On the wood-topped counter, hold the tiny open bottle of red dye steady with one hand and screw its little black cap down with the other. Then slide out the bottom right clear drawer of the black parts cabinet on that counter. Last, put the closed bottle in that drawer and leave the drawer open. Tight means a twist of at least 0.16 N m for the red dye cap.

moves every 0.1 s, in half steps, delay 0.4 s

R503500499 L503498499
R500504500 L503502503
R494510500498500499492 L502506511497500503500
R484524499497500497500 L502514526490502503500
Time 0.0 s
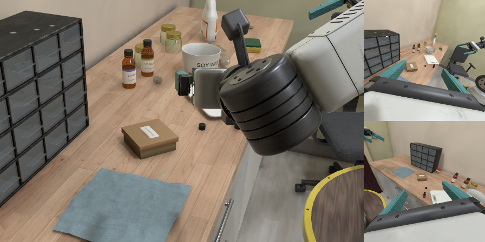C529 R592580525411539477464468588110e649508466 L516567407492531595600501508110e598509366

R475540498495500496482 L503522541485502506496
R465558499493500496500 L503530558480504508500
R456574500490498492483 L505538571476506509492
R450582498491498490500 L506546582473506510500
R446584498491500490482 L505546586473506512492
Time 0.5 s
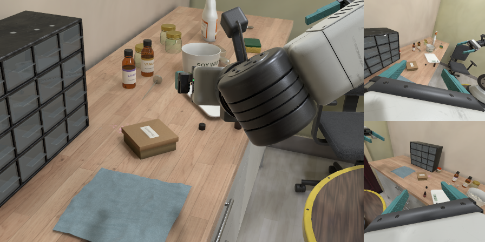C529 R590584525411540476463470588092e648508468 L516569411492535593600503507106e599508367

R446586497489500490500 L505546584471508511500
R446586497489500490500 L505548584471508509491
R446586497491500490497 L505546586471508509500
R446586497491502490500 L505546584471508509492
R446582492491502490500 L505546584471510509500
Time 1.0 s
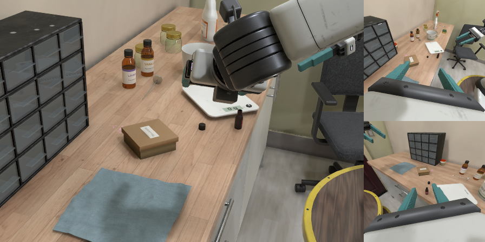C529 R576606525415544471460482590049e638510484 L517581433493556583599513499090e602508369

R447580488492500491500 L505544584472512507492
R453570488492500491500 L505544584472512507500
R460556487494500494500 L505544584472510507491
R473538487 L505544584472512507500
R482524490501502498500 L504544582473512506492
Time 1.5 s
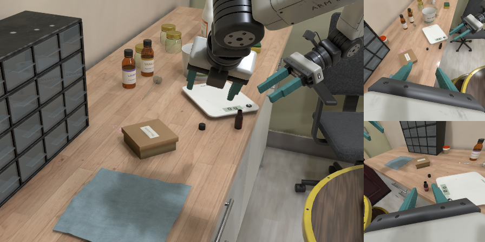C529 R559632524419548466459496591046e618521506 L518596460495577563597519483065e590509374

R492512493 L504544582473512506500
L504544582471512505492
L504544582472514503500
L504544582474514502500
L503548577474514502500
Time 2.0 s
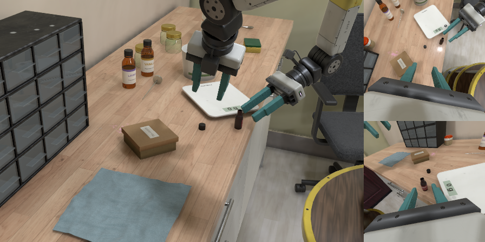C529 R551642521421550465459500591046e610527512 L519607481497590543593518469048e574513386

L504554575474514502500
R501498498 L503562565474514502500
L504570552477512501497
L503570535483510501500e479570575
L502564518489506501497e482554547
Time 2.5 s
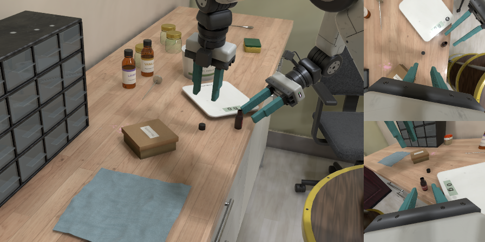C529 R551642521421550465460500592046e610527512 L520621504499598518587509452040e561525415

L501546504496504501497
L503530499500502500497
L503514497500500500500
L501504498
hold
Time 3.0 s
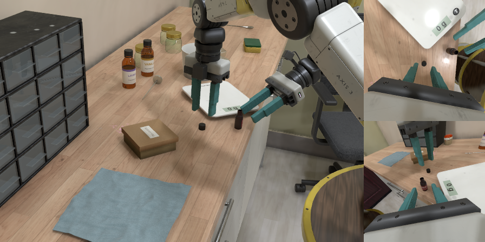C529 R551642521421550465460500591046e610527511 L520640516500600500582500443037e555544439

hold
hold
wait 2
R501496496 L502498494
L502496494
hold
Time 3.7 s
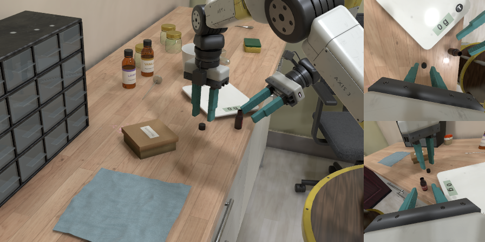C529 R551642521421550465460500591046e610527512 L520642516500600500582500443037e555545439

hold
R501498496 L503500497
R497502495 L501506496
R492506493 L501512498
R484510490 L499522497
R479512487 L501528498
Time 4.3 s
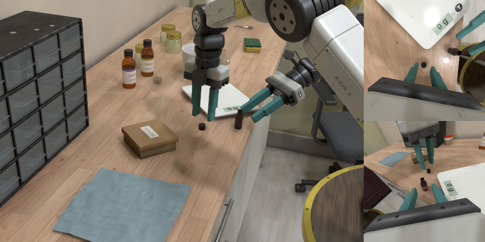C529 R551642521421550465460500591046e610526511 L520642515500600500582500443037e555545439

R477514486 L501526498
R477514486 L501518498
R482510490
R488506492500500500500
hold
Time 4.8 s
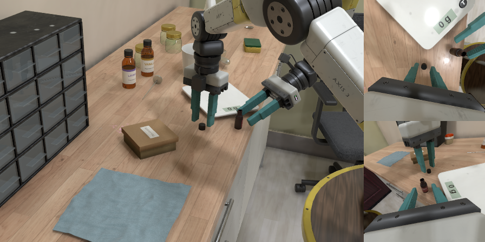C529 R548644520421550465459500591046e608528512 L520647515500600500582500443037e554547440

hold
R501498498500500500460 L503500497500500500474
R501498498500500500460
R501498498500500500460 L501498498
hold
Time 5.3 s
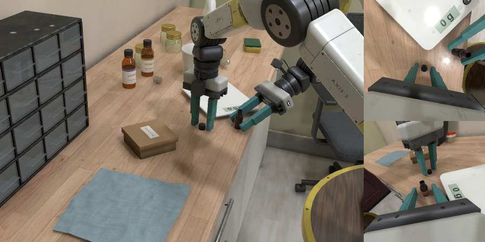C529 R543647518421550465459500591046e605530513 L520649515500600500582500443037e553548441

hold
R503498497500500500467
hold
R501498498 L501498496502500501493
L501498496502500501504
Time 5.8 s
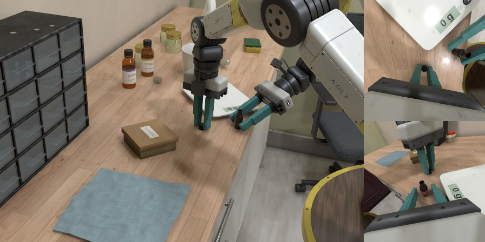C529 R543647518421550465459500591023e605530513 L520649516500600500582500443018e553548441

L501490498500500500500
L503476499
L503456499500498500500
L507438498500496500500
L525426500500494500500
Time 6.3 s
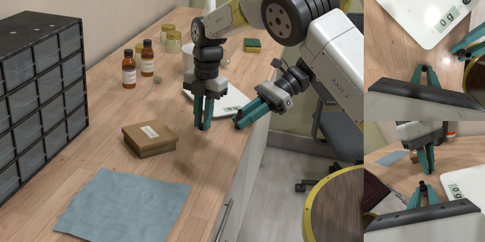C529 R543647518421550465459500591020e605530513 L520649515500600500582500443017e553547440

L550426502500492500500
L577450505500492500500
L592478508500492500500e536474500
L586500508500492500500
L568510506500494500500
